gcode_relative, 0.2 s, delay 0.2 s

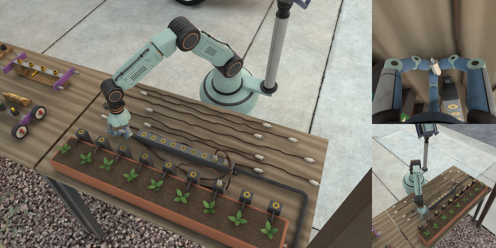R 482 -285 862, 5 1 -100, -67 74 -3, 16, tips 0 -15 131, 15 9 132, -14 7 132. Base. Camera 1095 350 1908, -57 -30 -77, -43 90 -3

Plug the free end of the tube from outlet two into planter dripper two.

G91 G1 X-0.5 Y-0.6 Z-0.2 A0.1 B0.4 C0.1 S0.0
M100 (thumb) 0.0 2.0 0.7
